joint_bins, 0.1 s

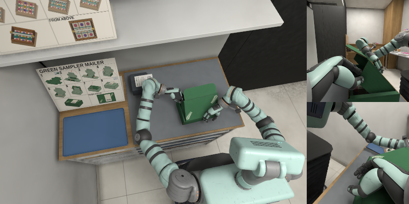R joints 54 32 -25 110 133 -114 23, 392 -42 69, -39 9 -91, -1 99 10, 28, tips 13 19 104, 17 60 106, 4 59 106. L joints 64 38 -22 69 163 -118 18, 514 113 128, -69 -42 -60, -29 91 -30, 0, tips 13 -37 102, 20 -48 107, 3 -45 108. Torso joints 164. Base. Camera 164 337 1060, 37 -7 -93, -18 -98 0

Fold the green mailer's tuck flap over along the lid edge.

128 128 128 128 128 128 128 88 128 128 128 128 128 128 128 128 128 128 128 128 128 128 128 128 0 128 130 129 128 125 129 128 127 128 128 128 128 128
